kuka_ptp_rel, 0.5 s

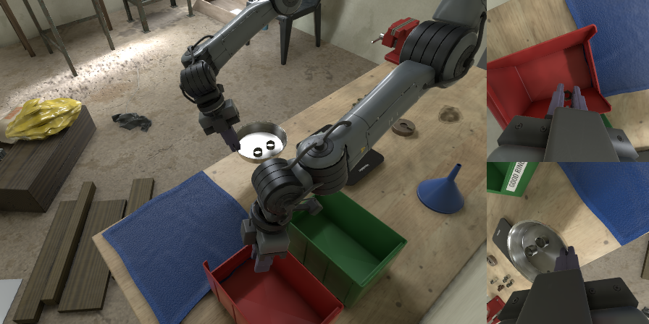R joints 18 -12 12 58 -60 -87 -4, 443 -64 1018, -20 32 -93, 81 -48 -34, 3. L joints 30 4 -6 48 -18 -67 -7, 616 238 1025, 18 -1 -98, -47 -88 -7, 18. Torso joints 771. Camera 818 475 1636, -41 -55 -72, -77 63 -5

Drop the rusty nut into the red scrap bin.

R: PTP_REL {A1 0.06, A2 0.01, A3 -0.09, A4 -0.09, A5 0.09, A6 0.09, A7 -0.01}
R: GRIP(0.0)
L: PTP_REL {A1 6.63, A2 -0.75, A3 -2.63, A4 -17.67, A5 4.28, A6 10.71, A7 -3.35}
L: GRIP(0.0)
